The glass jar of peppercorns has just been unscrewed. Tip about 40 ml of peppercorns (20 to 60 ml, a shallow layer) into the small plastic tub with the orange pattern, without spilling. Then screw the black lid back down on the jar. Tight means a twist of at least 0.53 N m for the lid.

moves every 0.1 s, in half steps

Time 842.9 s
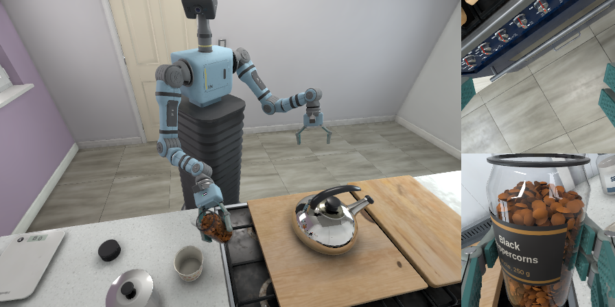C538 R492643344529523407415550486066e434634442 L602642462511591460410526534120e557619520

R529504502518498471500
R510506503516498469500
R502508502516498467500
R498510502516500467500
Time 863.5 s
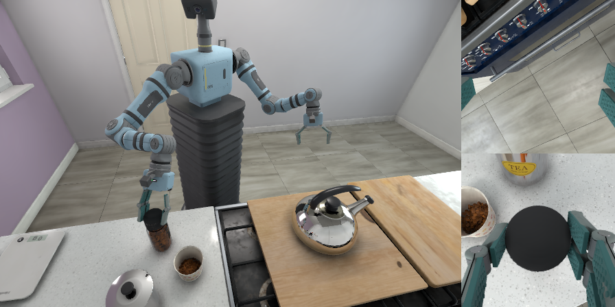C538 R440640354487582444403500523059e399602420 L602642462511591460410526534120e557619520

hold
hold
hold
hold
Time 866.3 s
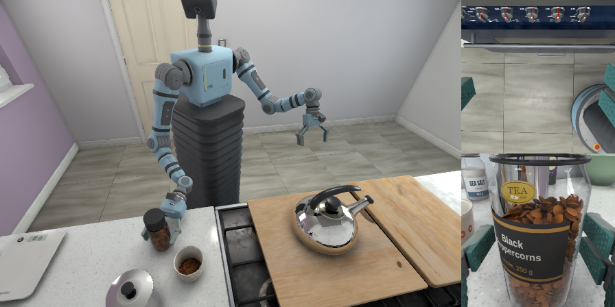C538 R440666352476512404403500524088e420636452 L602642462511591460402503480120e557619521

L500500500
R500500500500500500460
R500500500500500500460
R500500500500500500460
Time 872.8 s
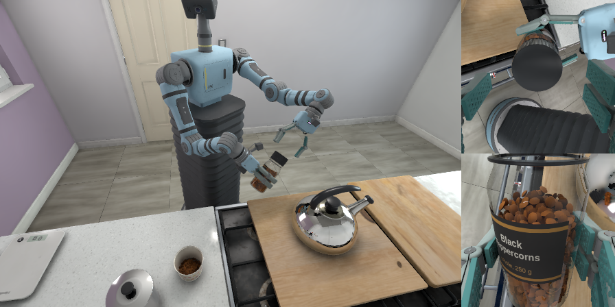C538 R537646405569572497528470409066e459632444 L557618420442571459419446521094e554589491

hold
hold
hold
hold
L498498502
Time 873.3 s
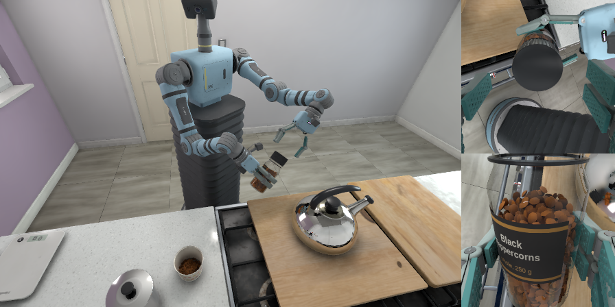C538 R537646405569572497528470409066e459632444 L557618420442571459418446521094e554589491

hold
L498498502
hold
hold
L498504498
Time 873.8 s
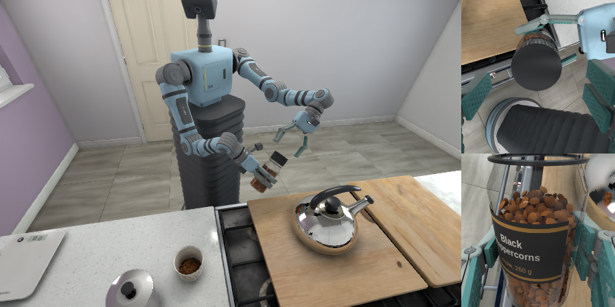C538 R537646405569572497528470409066e459632444 L556618420443571459418446521094e554589491

L493508495500500502496
L487516492
L482522488500500500487
L480524485
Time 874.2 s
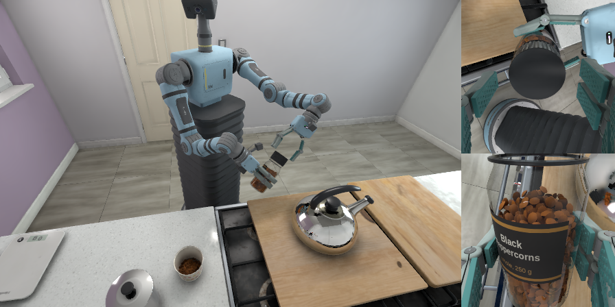C538 R537646405569572497528470409066e459632444 L553623418442570459419445521080e552589490

L480524485
L482520490
L487514494
L491510495
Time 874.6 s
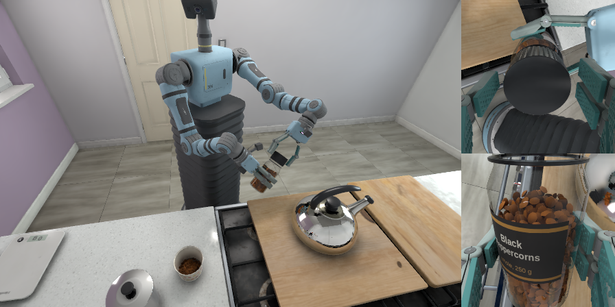C538 R537646405569572497528470409066e459632444 L550627415442570459419445521081e550590489

L495506497
hold
hold
L498498502500500498460
L498498502500500498460
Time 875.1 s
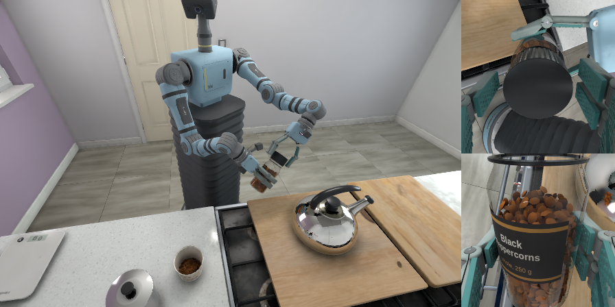C538 R537646405569572497528470409066e459632444 L550627415442571459419446521081e549590489

L498498500500500500460
L498500500500500500460
L498498502500500500490
L498500502500500502490
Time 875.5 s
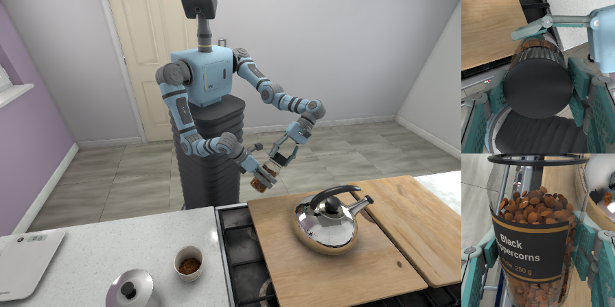C538 R537646405569572498528470409066e459632444 L550627415443571459418446521059e549591489

L498500500500500502490
hold
L498498502
hold
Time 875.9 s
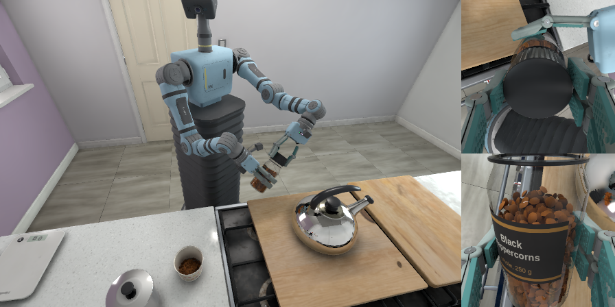C538 R537646405569572497528470409066e459632444 L550627415443571459419446521059e549590489

hold
hold
hold
L498500500484520488500
L496502501466542477500
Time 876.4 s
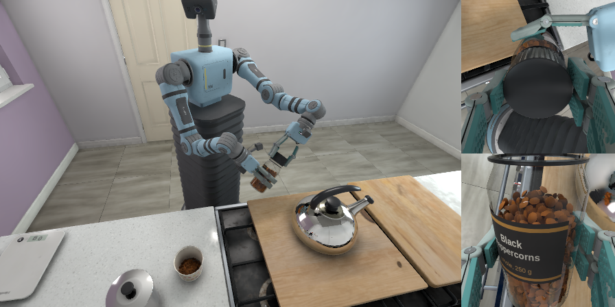C538 R537646405569572497528470409066e459632444 L550627415443571459418450528059e549590489

L496502501453558468500
L498500500444568462500
L498500500442572460500
L498500500439574458500
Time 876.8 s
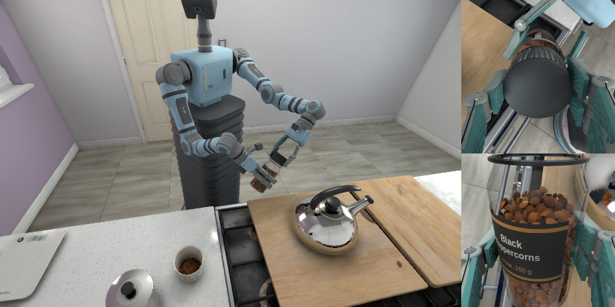C538 R537646405569572497528470409066e459632444 L549627415442571459437493577059e549590489

L496500501439576456500
L496500501439576456500
L496502501439574458500
L496502501439574458500
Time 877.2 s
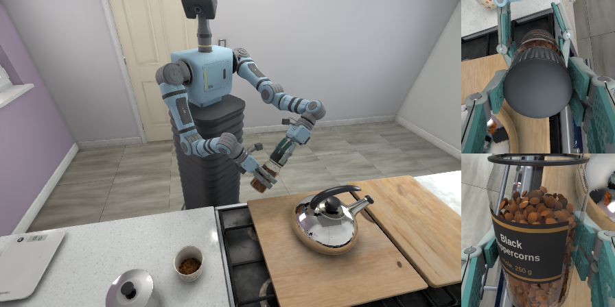C538 R537646405570572498528470409066e459632444 L549627415442571459485540590059e549590489

L498500500439574456500
L498500500439574456500
L496502501439576456500
L496502501439574458500
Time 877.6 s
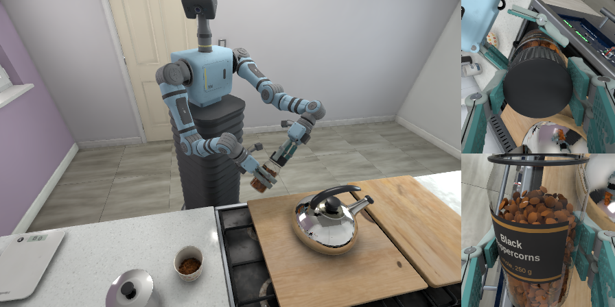C538 R537646405570572498528470409066e459632444 L549628415442571459548570553059e549590489

L498500500439572458500
L498500500439574456500
L498502500439574456500
L498502500439574456500
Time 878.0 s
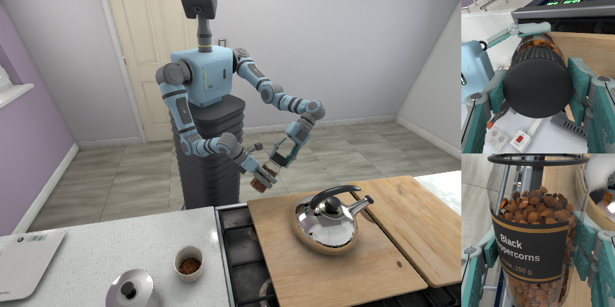C538 R537646405569572497528470409066e459632444 L549628415442571459582552475059e549590488

L498502500439574456500
L498500498439574458500
L498500498439572458500
L498500500442570460500
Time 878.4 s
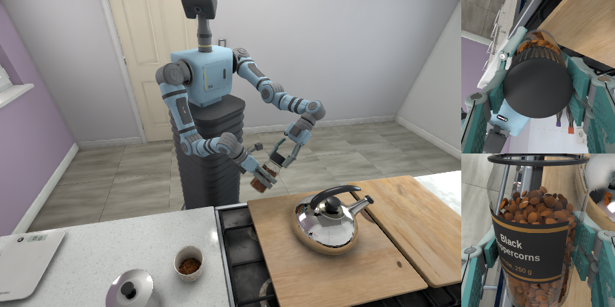C538 R537646405569572497528470409066e459632444 L549628415442571460559502419059e549590488

L496502501449562465500
L498502500460548471500
L498502500469536478500
L498502500475530483500
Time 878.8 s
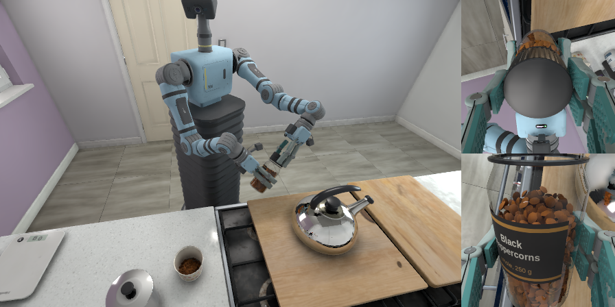C538 R537646405569572497528470409066e459632444 L549628415443571459521465409059e549590488

L498500500482522488500
L498500500484516490500
L498500500487514492500
L498502500491510495500
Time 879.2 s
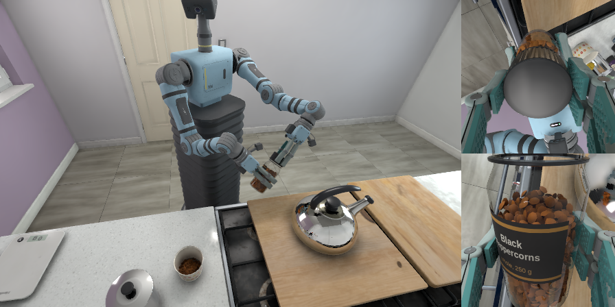C538 R537646405570572497527469409066e459632445 L549628415443571459506454411059e549590488

R499496504 L498502500493508497500
hold
L498500500
L498500500495504497500
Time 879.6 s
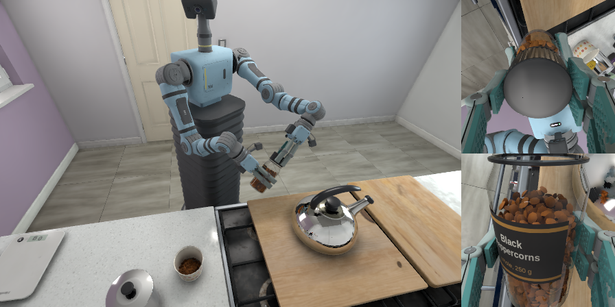C538 R537646405570571494525468409066e459633446 L549628415442571460504453412059e549589488

hold
R499498504505494503500
hold
R501496504
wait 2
L496502501495504497531
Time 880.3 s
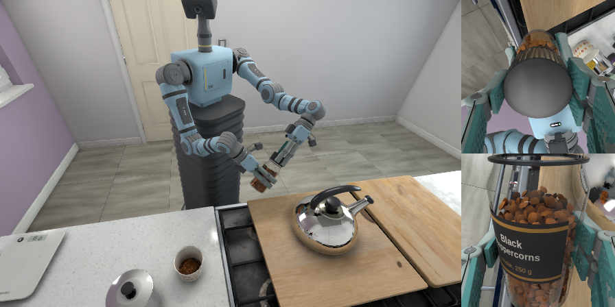C538 R537646405570571494526468409066e459633446 L549628415442571460504453412059e549590488

hold
hold
L500500500
hold
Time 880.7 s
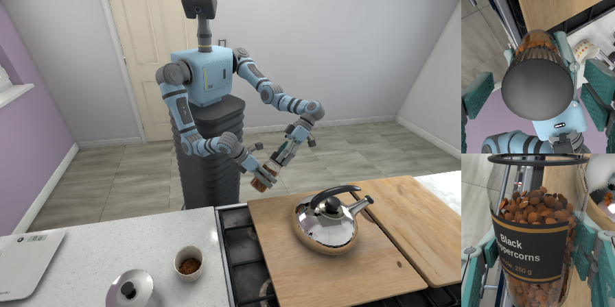C538 R537646405569572498528470409066e460632444 L549628414442571459502451413090e549591488

hold
L500496502
L507490505
R498498498 L514482510
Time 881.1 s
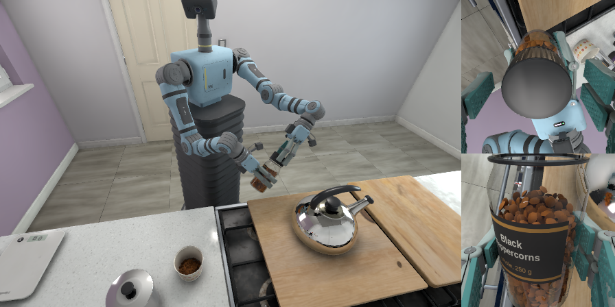C538 R537646405569572498528470409066e459632444 L549627415443571459502451413090e549590489

R493496493500502498500 L523470519
R486492484499506494500 L532460526
R473490469498510488500 L537454529
R463488457498512484500 L534454527
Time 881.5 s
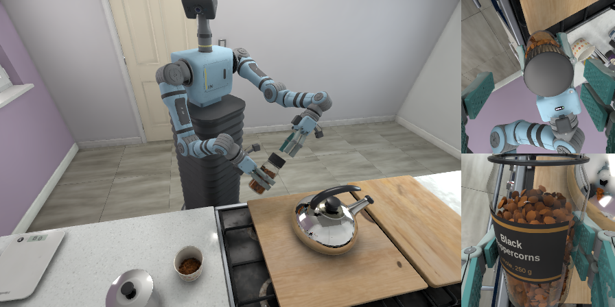C538 R535645402571570495524469408066e454632442 L555621419443571459502451413090e553589491

R452486448497514482500 L525466521
R443484439497518478500 L514476514
R439488440497520476500 L505488507
R437490442499520476500 L500496502
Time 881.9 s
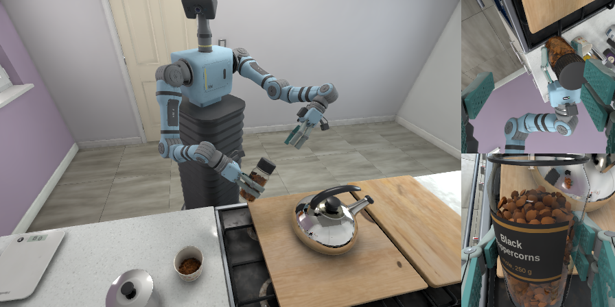C538 R523642389581556484506465407066e434631436 L560614423443571459502451413090e556586492

R436494447499520476500
R436500451499522478500
R433504453499524480500
R429508458499526482500
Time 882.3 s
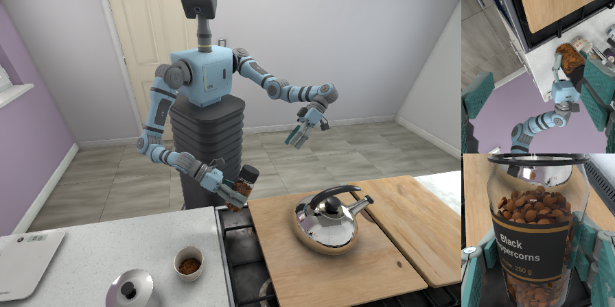C538 R508642377587541471484466407066e414626434 L560614423442571459502451413090e556586492

R428510462501526482500
R429512468502526484500
R427514472502528486500
R426514474502528486500
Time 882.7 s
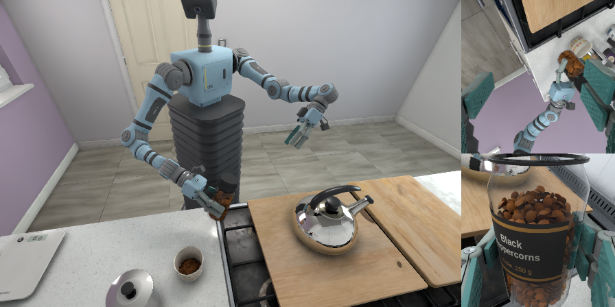C538 R492644370584529454461471412066e400620437 L560614423442571459502451413090e556586492

R426514478504528485500
R426514480504528485500
R426514480504528487500
R422516479504532487500
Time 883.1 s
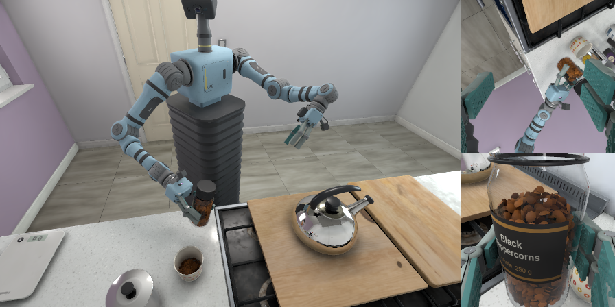C538 R478646365576523440443479420066e391614440 L560614423442571459502451413090e556586492

R424516477502534488500
R426516474502534488500
R429514472503532490500
R431514468501534490500
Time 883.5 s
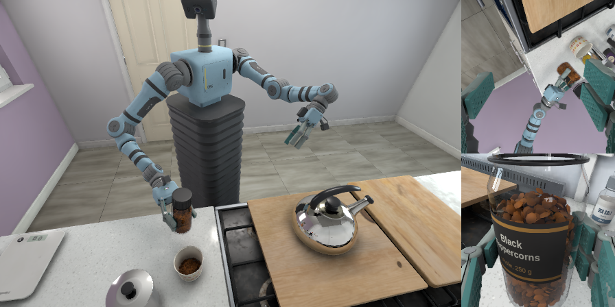C538 R461649360562517423424488436066e387612443 L560614423442571459502451413090e556586492

R434512461501534490500
R439512458501534492500
R445512453499536492500
R452512450499536492500
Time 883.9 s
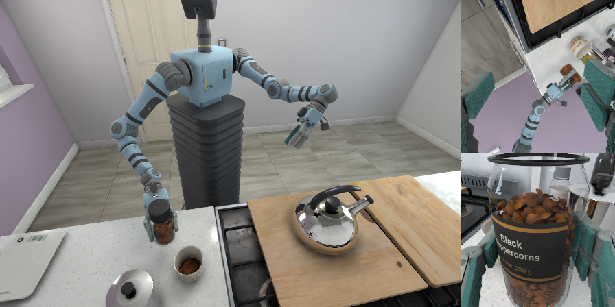C538 R445652349538513409408495461066e390616443 L560614423443571459502451413090e556586492

R463512453499530494500
R476512461501524496500
R486508474501518496500
R496504484502512498500
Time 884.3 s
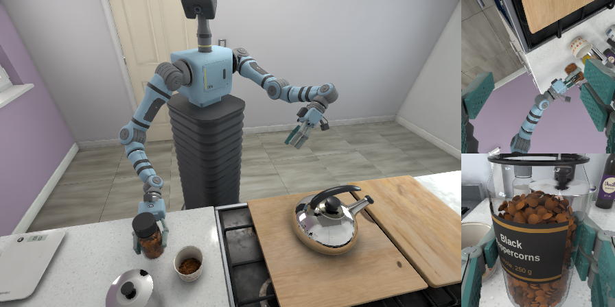C538 R439655339521512403402499479066e398621441 L560614422443571459502451413090e556586492

R501502494
hold
hold
hold
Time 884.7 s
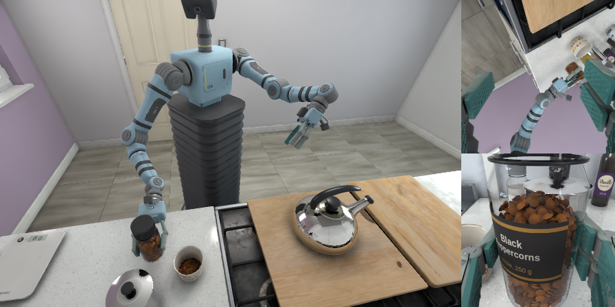C538 R439655338518513402402500482066e399622441 L560614423443571459502451413090e556586492

hold
hold
R500504502
R500510500
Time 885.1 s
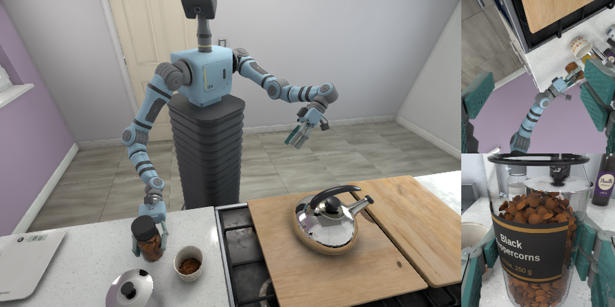C538 R439656338518513403402500481066e400622441 L560614423443571459502451413090e556586492

R498518500498502498500
R498528500
R500534502500500500500
R501534504
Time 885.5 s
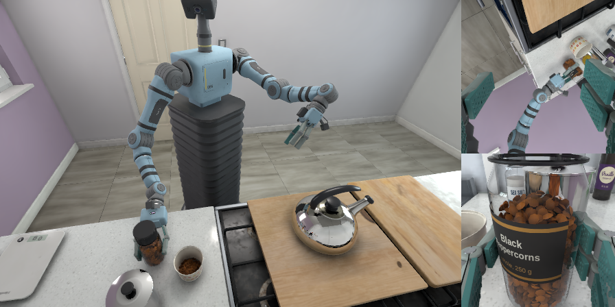C538 R439663338518511402402500482066e405626442 L560614423443571459502451413090e556586492

R501526504
R502516502
R500508502
R498502502
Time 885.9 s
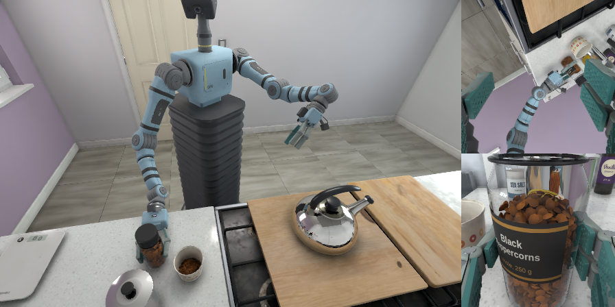C538 R439666338518512402402500482066e408628442 L560614423443571459502451413090e556586492

hold
hold
hold
hold
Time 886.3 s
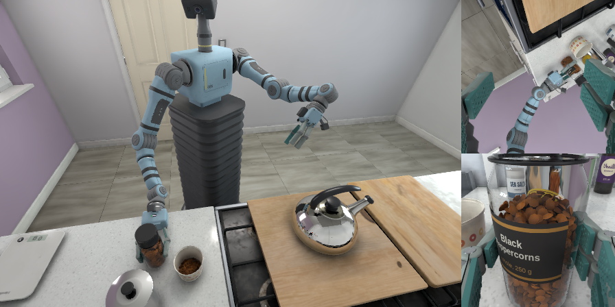C538 R439666339518512402402500482066e408627442 L560614423443571459502451413090e556586492

hold
hold
hold
R500500500500500500534
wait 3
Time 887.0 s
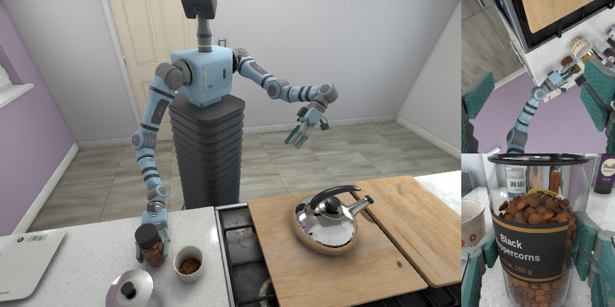C538 R439666338518512402402500482066e408627442 L560614423443571459502451413090e556586492

hold
hold
hold
hold
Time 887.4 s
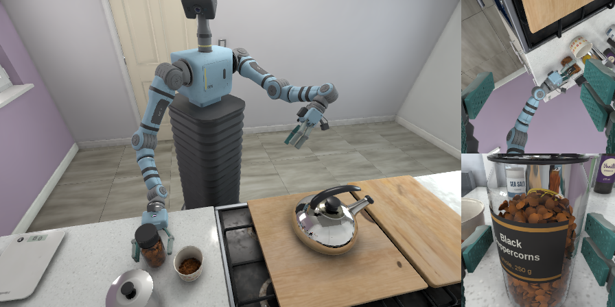C538 R439666338518512402402500482100e408627442 L560614423443571459502451413090e556586492

hold
R499494506
R496486515498500500500
R492472527
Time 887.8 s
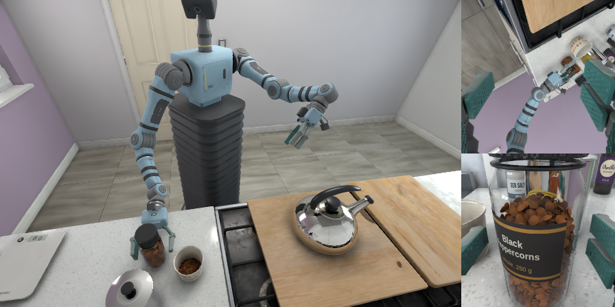C538 R438665340518512402402500482100e406627443 L560614423442571459502451413090e556586492

R488458542496500499500
R486448557
R486440571498500500500
R490442570
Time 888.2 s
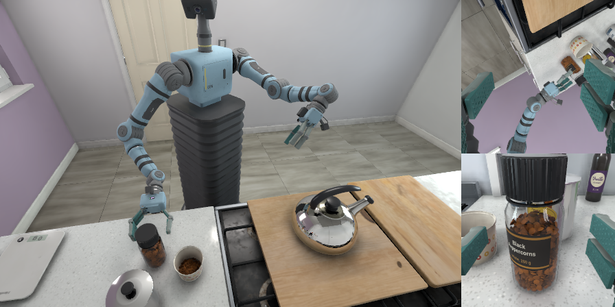C538 R436656350518511402402500482100e390618448 L560614423442571459502451413090e556586492

R495452561500498500500
R496464545
R498476529498500500500
R500488512
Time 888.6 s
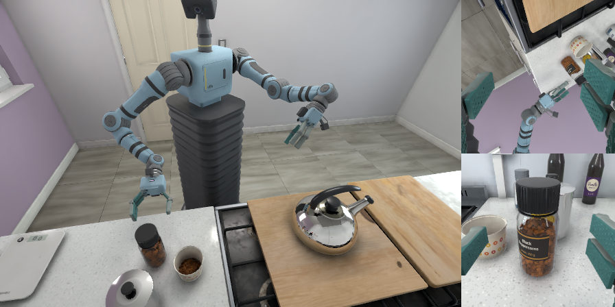C538 R434646363518513403402500482100e381608449 L560614423442571459502451413090e556586492

R501496504
hold
R500498500
hold
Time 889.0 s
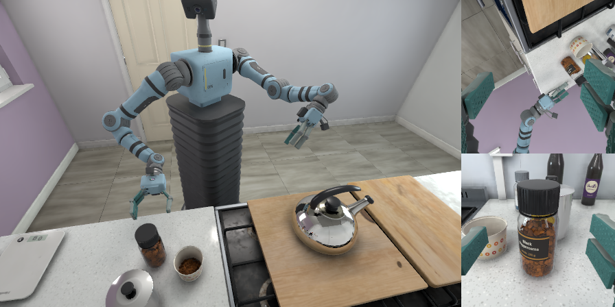C538 R434646364518512402402500482100e381608449 L560614423443571459502451413090e556586492

hold
hold
hold
hold
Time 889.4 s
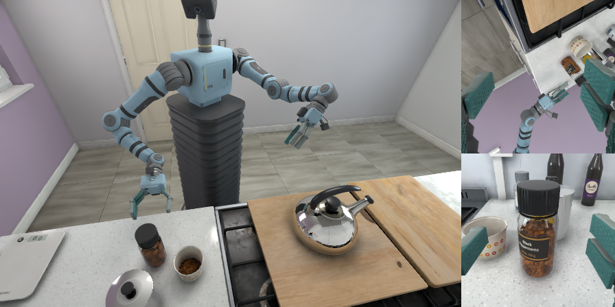C538 R434646364518512402402500482100e381608449 L560614423443571459502451413090e556586492

hold
hold
hold
hold
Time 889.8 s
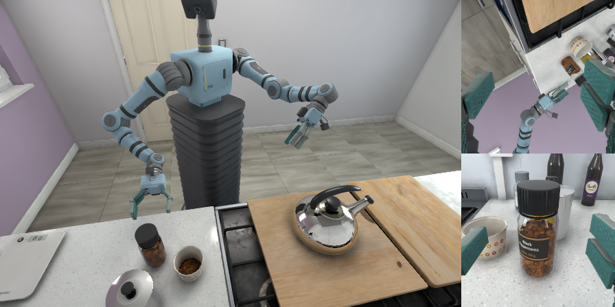C538 R434646364518512402402500482100e381608449 L560614423443571459502451413090e556586492

done
